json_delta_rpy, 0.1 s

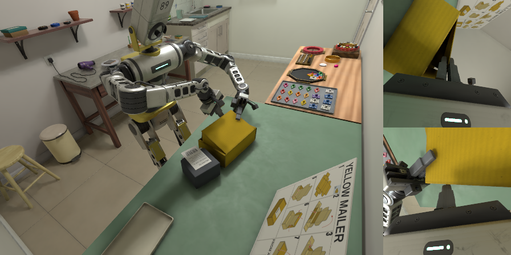R 395 86 119, 17 45 -88, 9 -89 -45, 0. L 465 122 104, 44 -88 -19, 34 -4 94, 5. Base. Camera 875 -536 672, -59 52 -62, 72 69 -10

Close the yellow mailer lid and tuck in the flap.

{"right": {"position": {"x": 3.4, "y": -4.7, "z": 11.0}, "rotation": {"roll": -1.5, "pitch": 0.2, "yaw": -0.5}}, "left": {"grip": 0.02}}
